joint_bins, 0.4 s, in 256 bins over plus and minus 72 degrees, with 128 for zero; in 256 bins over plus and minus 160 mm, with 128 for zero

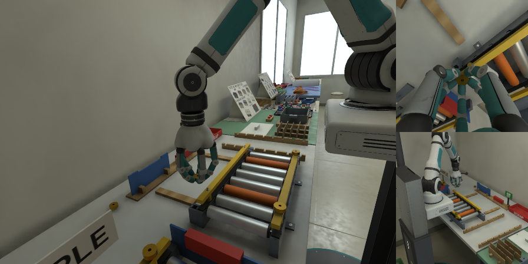R joints -41 32 106 0 42 -135, 455 347 139, 1 0 -100, -100 7 -1, 21, tips 0 -18 146, 19 -6 146, 11 15 146, -11 14 146, -17 -5 146. Torso joints 717. Base. Camera 191 740 421, 51 -80 -31, -85 -51 -8

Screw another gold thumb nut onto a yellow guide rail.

128 126 136 128 123 83 10 128 128 128 128 128 128 128 128 128 129 129 129 128 127 129 128 128 128 128
